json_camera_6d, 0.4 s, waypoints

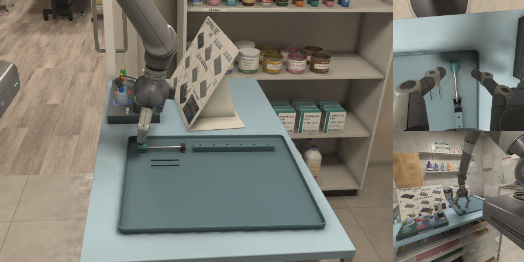R -152 -2 1366, -22 83 51, 4 -51 86, 55, tips 0 -40 176, 30 124 157, 0 38 178, -30 124 158. Base. Camera 703, 3 -89 -46
{"arm": {"position": [-0.152, -0.002, 1.366], "rotation": [-0.975, -0.209, -0.075, 0.044, -0.512, 0.858], "gripper": 0.055, "thumb": [0.000, -0.040, 0.176], "index": [0.030, 0.124, 0.157], "middle": [0.000, 0.038, 0.178], "ring": [-0.030, 0.124, 0.158]}, "base": [0.000, 0.000, 0.000]}

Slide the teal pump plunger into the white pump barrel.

{"arm": {"position": [-0.152, 0.008, 1.364], "rotation": [-0.989, -0.129, -0.066, 0.006, -0.490, 0.872], "gripper": 0.055, "thumb": [0.000, -0.040, 0.176], "index": [0.030, 0.124, 0.157], "middle": [0.000, 0.038, 0.178], "ring": [-0.030, 0.125, 0.157]}, "base": [0.000, 0.000, 0.000]}
